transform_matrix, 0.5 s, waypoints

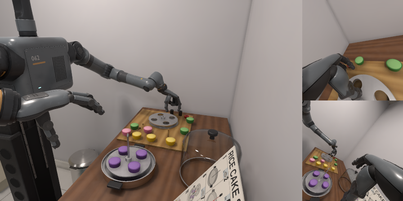R 435 -290 332, 25 44 -86, 44 75 50, 96, tips 17 -13 122, 29 106 123, 6 107 125, -18 107 121. L 598 413 96, 9 -20 -98, -83 -56 3, 39, tips 17 -9 123, 27 -84 125, 6 -44 75, -13 -40 66. Base. Camera 705 -627 544, -22 91 -35, 97 24 1
right matrix: -0.864 0.436 0.252 0.435 0.503 0.745 0.437 -0.290 0.003 0.505 -0.863 0.332; gripper: 0.096; thumb: 0.017 -0.013 0.122; index: 0.029 0.106 0.123; middle: 0.006 0.107 0.125; ring: -0.018 0.107 0.121
left matrix: 0.550 -0.830 0.092 0.598 -0.807 -0.556 -0.198 0.413 0.216 0.035 -0.976 0.096; gripper: 0.039; thumb: 0.017 -0.009 0.123; index: 0.027 -0.084 0.125; middle: 0.006 -0.044 0.075; ring: -0.013 -0.040 0.066
base: 0.000 0.000 0.000

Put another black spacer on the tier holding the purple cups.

left matrix: 0.835 -0.507 0.215 0.618 -0.480 -0.861 -0.166 0.533 0.269 0.036 -0.962 0.088; index: 0.027 -0.083 0.125
